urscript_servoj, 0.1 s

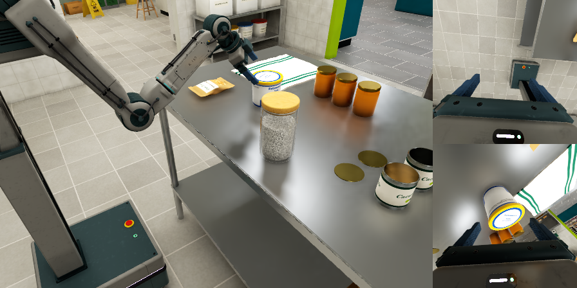R joints 26 3 99 -3 -86 -138, 706 -280 1048, 63 -10 -77, 55 76 35, 110. L joints -17 144 122 131 -49 25, 448 380 1252, 0 0 -100, 0 -100 0, 110. Torso joints 879. Camera 65 -1079 1459, 41 70 -58, 84 -54 -5
servoj([0.4519, 0.0540, 1.7292, -0.0473, -1.4936, -2.4167]) # right
rq_move(1) # right
servoj([-0.2991, 2.5126, 2.1332, 2.2917, -0.8472, 0.4339]) # left
rq_move(0) # left
set_torso([0.879])

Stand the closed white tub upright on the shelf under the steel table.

servoj([0.2686, 0.0208, 1.8528, -0.1379, -1.1922, -2.6308]) # right
rq_move(0) # right
servoj([-0.3020, 2.5152, 2.1314, 2.2937, -0.8449, 0.4321]) # left
